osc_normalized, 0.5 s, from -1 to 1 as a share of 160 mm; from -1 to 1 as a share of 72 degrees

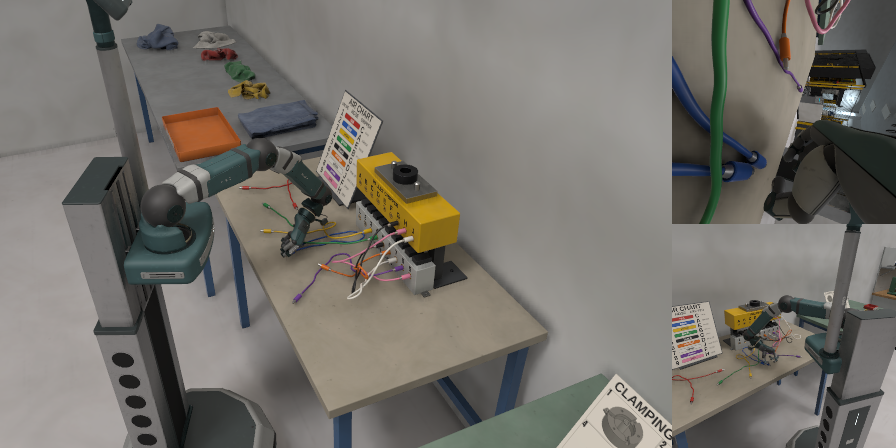R 320 313 850, -76 -3 -65, 4 -100 0, 14, tips 17 26 107, 18 68 107, 6 43 74. Base. Camera 516 -1315 2060, 0 83 -56, 100 0 -1

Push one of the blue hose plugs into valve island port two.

[0.065, 0.036, -0.149, -0.003, -0.004, -0.008, 0.70, 0.000, 0.000, 0.000, 0.000, 0.000, 0.000, 0.000, 0.000, 0.000, 0.000, 0.000, 0.000]
